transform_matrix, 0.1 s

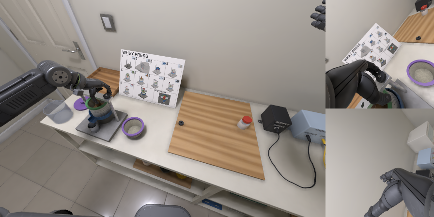R 519 -310 1444, 96 29 0, 28 -90 -33, 81, tips 13 -10 103, 18 89 104, 3 90 105, -11 90 102, -24 88 86. L 537 301 1086, 0 0 -100, -85 52 0, 53, tips 13 -8 105, 19 -76 105, 5 -71 105, -8 -34 55, -18 -33 50. Base. Camera 133 6 1492, 66 3 -75, 5 -100 0
right matrix: 0.093 0.277 0.956 0.519 -0.313 -0.904 0.292 -0.310 0.945 -0.326 0.003 1.444; gripper: 0.081; thumb: 0.013 -0.010 0.103; index: 0.018 0.089 0.104; middle: 0.003 0.090 0.105; ring: -0.011 0.090 0.102; little: -0.024 0.088 0.086
left matrix: -0.523 -0.852 0.003 0.537 -0.852 0.523 -0.001 0.301 -0.001 -0.003 -1.000 1.086; gripper: 0.053; thumb: 0.013 -0.008 0.105; index: 0.019 -0.076 0.105; middle: 0.005 -0.071 0.105; ring: -0.008 -0.034 0.055; little: -0.018 -0.033 0.050
base: 0.000 0.000 0.000

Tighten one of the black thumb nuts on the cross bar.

right matrix: 0.091 0.277 0.956 0.518 -0.314 -0.903 0.292 -0.310 0.945 -0.327 0.005 1.444
left matrix: -0.528 -0.849 0.001 0.535 -0.849 0.528 -0.003 0.297 0.002 -0.002 -1.000 1.087; gripper: 0.050; thumb: 0.012 -0.008 0.105; index: 0.021 -0.068 0.105; middle: 0.006 -0.071 0.106; ring: -0.008 -0.035 0.055
